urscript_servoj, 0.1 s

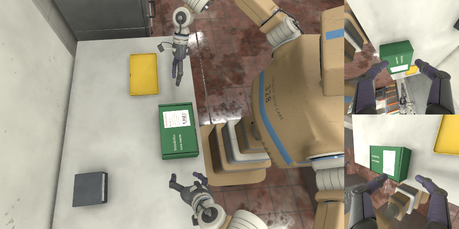R joints 119 45 -102 96 -58 31 -119, 456 -179 179, 14 56 -82, 11 -83 -55, 62, tips 0 -40 146, 0 39 146. L joints 119 49 -100 98 -63 29 -32, 457 216 180, 19 -53 -83, 98 2 21, 60, tips 0 39 146, 0 -38 147. Torso joints 467. Base. Camera 510 262 867, -3 -38 -93, -100 7 1
servoj([2.0746, 0.7811, -1.7809, 1.6836, -1.0184, 0.5472, -2.0726]) # right
rq_move(129) # right
set_thumb([0.000, -0.040, 0.146]) # right
set_index([0.000, 0.039, 0.146]) # right
servoj([2.0777, 0.8608, -1.7446, 1.7037, -1.1046, 0.5113, -0.5600]) # left
rq_move(134) # left
set_thumb([0.000, 0.039, 0.146]) # left
set_index([0.000, -0.038, 0.147]) # left
set_torso([0.467])
set_base([0.000, 0.000, 0.0000])

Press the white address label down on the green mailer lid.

servoj([2.1012, 0.7970, -1.8077, 1.6540, -1.0488, 0.5543, -2.1419]) # right
rq_move(132) # right
set_thumb([0.000, -0.039, 0.146]) # right
set_index([0.000, 0.038, 0.146]) # right
servoj([2.0775, 0.8600, -1.7453, 1.7027, -1.1049, 0.5112, -0.5606]) # left
rq_move(133) # left
set_base([0.000, 0.000, -0.0001])
